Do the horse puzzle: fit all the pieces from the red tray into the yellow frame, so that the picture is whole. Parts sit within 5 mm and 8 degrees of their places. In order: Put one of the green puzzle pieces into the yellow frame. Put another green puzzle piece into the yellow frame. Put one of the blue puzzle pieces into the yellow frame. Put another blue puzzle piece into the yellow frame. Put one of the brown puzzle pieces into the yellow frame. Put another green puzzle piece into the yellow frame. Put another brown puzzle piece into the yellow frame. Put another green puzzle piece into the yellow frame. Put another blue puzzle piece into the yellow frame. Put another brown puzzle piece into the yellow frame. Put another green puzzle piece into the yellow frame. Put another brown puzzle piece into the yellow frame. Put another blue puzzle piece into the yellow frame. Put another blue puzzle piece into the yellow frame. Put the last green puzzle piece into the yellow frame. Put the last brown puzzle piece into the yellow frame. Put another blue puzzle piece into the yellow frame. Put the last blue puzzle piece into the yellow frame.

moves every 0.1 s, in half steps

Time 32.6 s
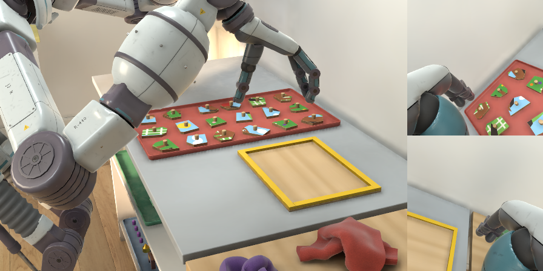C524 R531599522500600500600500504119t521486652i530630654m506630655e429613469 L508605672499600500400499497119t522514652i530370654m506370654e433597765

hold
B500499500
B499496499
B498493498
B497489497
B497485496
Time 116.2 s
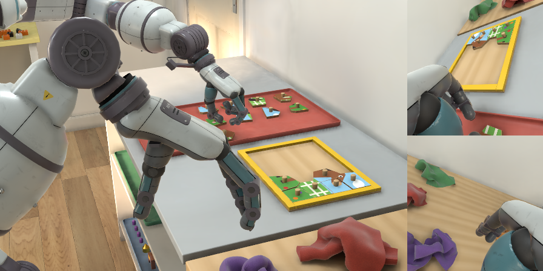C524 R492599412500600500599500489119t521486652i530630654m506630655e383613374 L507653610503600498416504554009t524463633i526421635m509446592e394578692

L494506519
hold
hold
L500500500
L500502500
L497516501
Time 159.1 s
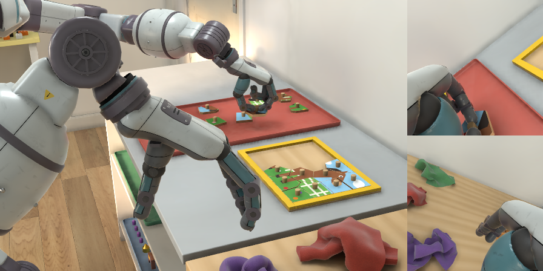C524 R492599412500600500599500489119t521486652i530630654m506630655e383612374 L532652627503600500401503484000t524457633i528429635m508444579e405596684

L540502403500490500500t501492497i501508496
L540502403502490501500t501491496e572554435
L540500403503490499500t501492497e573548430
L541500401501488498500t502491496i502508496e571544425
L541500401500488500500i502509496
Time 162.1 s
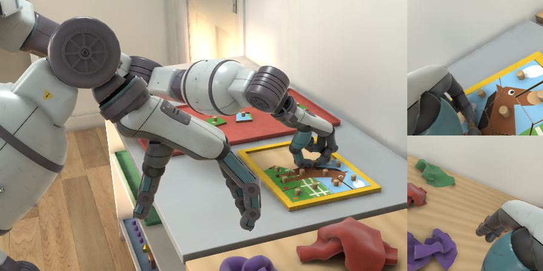C524 R492599412500600500599500489119t521486652i530630654m506630655e383613374 L560662559503600501409503458000t524457633i527430635m508444579e449623625

hold
Li501504498
Lt500499499i500501499
L500502500t500501500i500499500
hold
L500496500t500501500i500499500
L500490500t500501500i500499500
L500482500t500503500i499497500
L501474503500498500500t501507500i499492500m500501504
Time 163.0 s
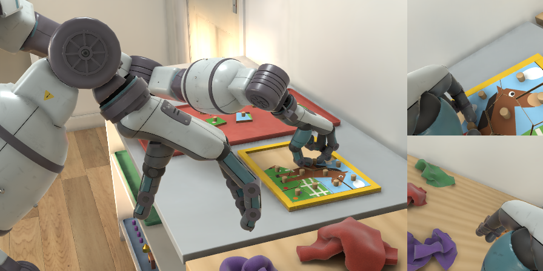C524 R492599412500600500599500489119t521486652i530630654m506630655e383613374 L560661559503600501409503458003t524459633i527427635m508444579e449623625

L501464514500494500500t500506500i499493500m500502508
L502460533500490500500t500502500i499496500m500502509e504480518
L503472565500482500500t500499500m500501509e497480530
L504486596500474500500m500500506e489488537
L504498609500470500500m500499504e484494537
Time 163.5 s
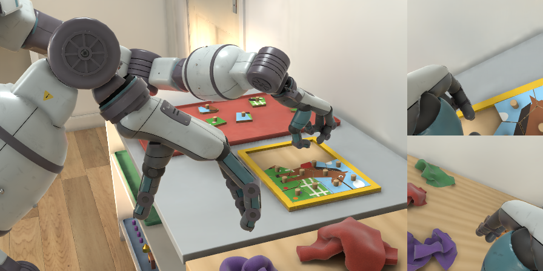C524 R492599412500600500599500489119t521486652i530630654m506630655e383613374 L561653572503600501416503446009t524463633i526420635m508446590e449619631

L504500612500470500500m500499502e485492535
L504500612502470501500e486490533
L504498612502468501500m500500501e488488530
L504500612502468501500e490488526
L504500612500468500500e491488525
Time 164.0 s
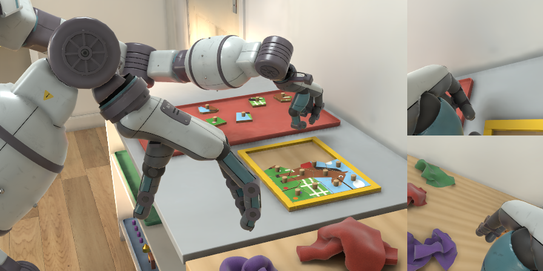C524 R492599412500600500599500489119t521486652i530630654m506630655e383613374 L562652603502600502435503424010t524463633i526420635m508446593e445616640

L504502612500468500500e492488523
L504500612502468501500e494486519
L505500610503470499500e498486517
L504498612503470499500e501484514
L504498612502468501500e504482509
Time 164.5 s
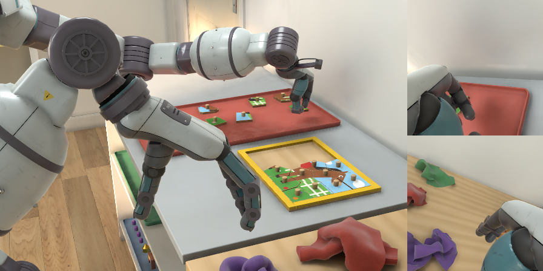C524 R492599412500600500599500489119t521486652i530630654m506630655e383613374 L564653633501600502460502409010t524463633i526420635m508446593e443613645

L505500608500468500500e506482506
L504502596501472498500e507484504
L503502582503478499500e508486502
L503502561503484499500e507488499
L502504542503488499500e505492498
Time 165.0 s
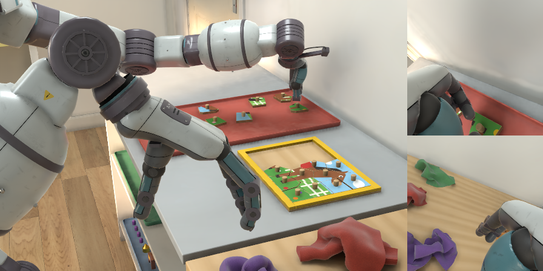C524 R492599412500600500599500489119t521486652i530630654m506630655e383613374 L565653657501600502482502402010t524463633i526420635m508446593e445608646

L502504522
hold
L500498500500500500500
hold
L500502500
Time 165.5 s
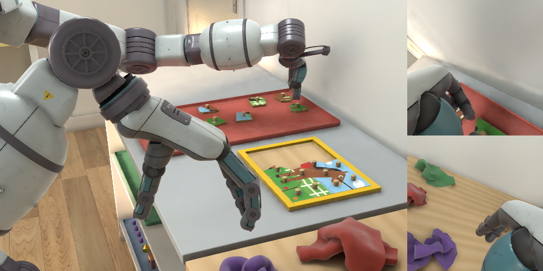C524 R492599412500600500599500489119t521486652i530630654m506630655e383612374 L565653660501600503485503401010t524463633i526420635m508446593e446608646

L501516498
L501528498
L500534500
L498534499
L498526499
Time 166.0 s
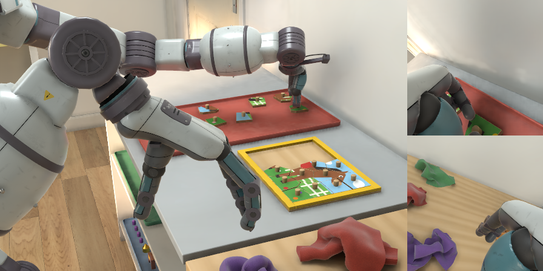C524 R492599412500600500599500489119t521486652i530630654m506630655e383612374 L565660660500600503485503401010t524463633i526420635m508446593e445610645

L500518500
hold
hold
L500502500
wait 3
Lt500497500i500503500
L500502500500498500500t500496500i501505500
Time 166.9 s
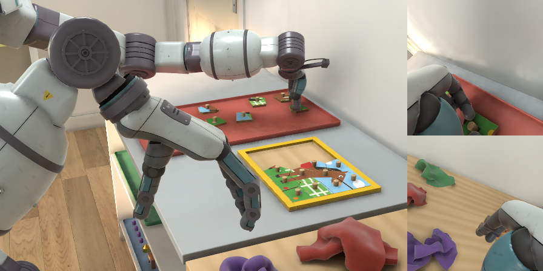C524 R492599412500600500599500489119t521486652i530630654m506630655e383612374 L565662660501600503485503401009t524463633i526421635m508446593e445611644

Lt500496500
Lt500497500i501504500
Lt500498500i500504500
Lt500498500i500504500
Lt500497500i500504500
Lt500500499i500501500
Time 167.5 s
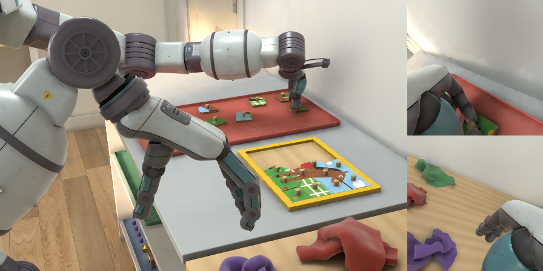C524 R492599412500600500599500489119t521486652i530630654m506630655e383612374 L565662660501600503486503401001t524458633i527428635m508446593e445611644

Lt501496498i501503498m500500498
L500500500t501493496i501507496m500501496
L500494500t501491496
L500484500t500493497m500500496
L500474500t500496499i500504499m500500496
L500468500t500497499i500503499m500500496
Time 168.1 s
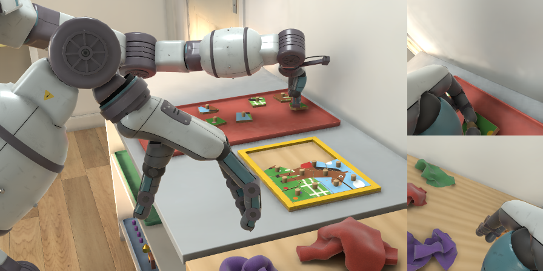C524 R492599412500600500599500489119t521486652i530630654m506630655e383612374 L565660660501600503486503401000t524457632i527429634m509446588e445610644

L498466495m500500496
L496470491t501497499m500500496
L498482492m500500496
hold
Lm500499497
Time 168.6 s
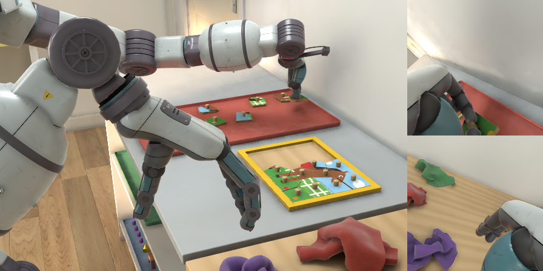C524 R492599412500600500599500489119t521486652i530630654m506630655e383612374 L564653659501600503486503401000t524457633i527429635m509446581e445609645

hold
L499500497500502500500
L497498489500510500500
L493496480500520500500e479502525
L489496471500530500500m500499499
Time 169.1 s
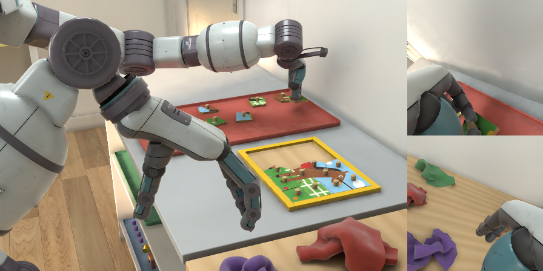C524 R492599412500600500599500489119t521486652i530630654m506630655e383613374 L564653656501600503478503402000t524457633i527429635m509445579e443610648

L488496468500534500500
L486498463498536499500t501495498i501505498
L488498464498538499500t501494498i501506497
L486500463497538501500t501493498i501507497
L486498463497538501500t501492497
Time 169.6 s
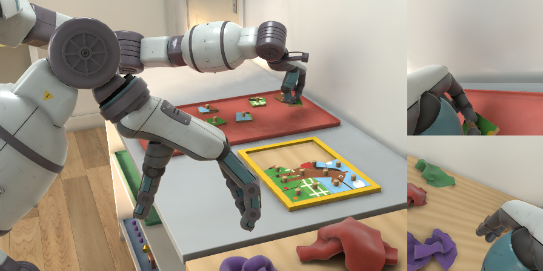C524 R492599412500600500599500489119t521486652i530630654m506630655e383613374 L560653647502600503447503415000t524457633i527429635m509444578e434611656

L486498463498538499500i501508496e469496531
L488498464498538499500t501492496e471492532
L488500464498538499500t502491497i502509496e473492528
L486500463498538499500
L485498464497536501500
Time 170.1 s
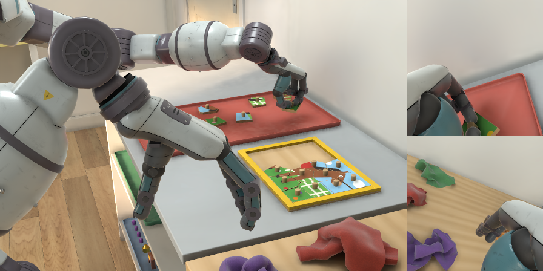C524 R492599412500600500599500489119t521486652i530630654m506630655e383613374 L557653637503600502423503436000t524456633i527430635m509444578e427610664

L486500463497536501500
L488498464498538499500
L488500464498538499500
L488500464498538499500
L486500463498538499500
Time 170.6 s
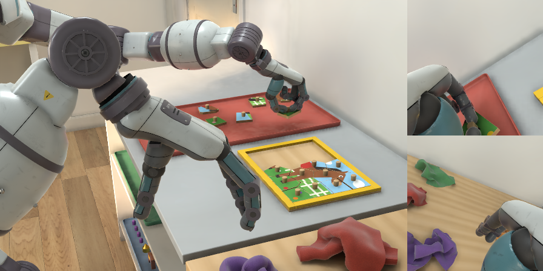C524 R492599412500600500599500489119t521486652i530630654m506630655e383613374 L553653626503600501405503470000t524456633i528430635m509444578e422609668

L485500464497538501500
L486500463497538501500
L488500464498536499500e493486512
L488500464498536499500
L488498464497538501500
